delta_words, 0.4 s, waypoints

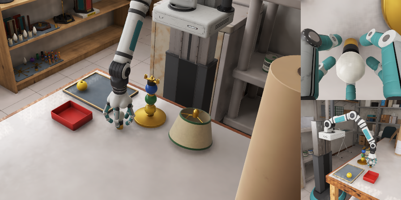R -97 959 1233, -1 100 0, 47 0 -88, 58, tips 0 -37 147, 35 -11 146, 22 30 147, -22 30 147, -35 -12 147. Base. Camera 1005, 2 57 82, 100 -4 0

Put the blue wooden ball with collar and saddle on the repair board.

R up 63 away 1 tipaway 0 open 11t500493500i507497500m504506500r496506500l493498500 B500500500
